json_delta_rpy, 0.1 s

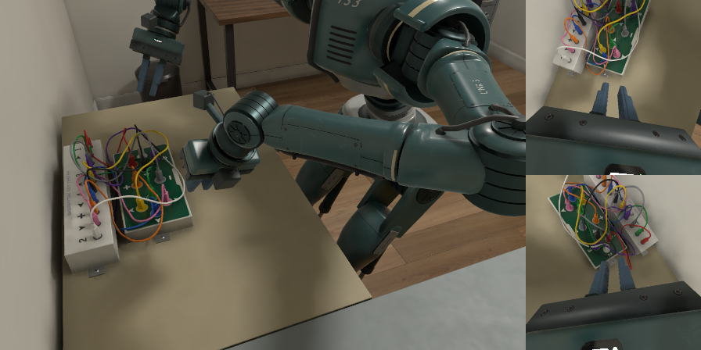R 481 -171 170, 46 39 -80, 87 -39 31, 18. L 449 181 161, 31 -48 -82, -95 -15 -27, 18. Base. Camera 540 736 634, -27 -72 -64, -94 35 -1

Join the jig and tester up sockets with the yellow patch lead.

{"right": {"position": {"x": -10.7, "y": -10.4, "z": -2.1}, "rotation": {"roll": -1.7, "pitch": -0.2, "yaw": 3.5}}, "left": {"position": {"x": -6.1, "y": 8.9, "z": 0.2}, "rotation": {"roll": 1.7, "pitch": -0.1, "yaw": -3.1}}}
